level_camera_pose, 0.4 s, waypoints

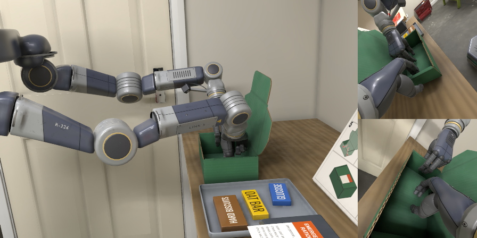R 125 408 934, 1 100 5, 13 -5 99, 30, tips 15 24 124, 24 69 125, 6 69 125, -10 40 66, -21 39 59. L 108 381 1067, 1 100 -1, -11 1 99, 25, tips 14 -29 124, 23 -69 124, 7 -70 125, -10 -42 58, -22 -41 53. Base. Camera 1247, -2 27 96, 100 6 0
R531602483501600505513495599030t500500500i500500500m500500500r500500500l500500500 L527595517501600499489501599025t500500500i500500500m500500500r500500500l500500500 B500500500

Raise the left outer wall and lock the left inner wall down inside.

R531603483501600505513494599027t498503500i501500500 L527596517500600500488500599034t500507500i501498501m500498500r500501511l500501505
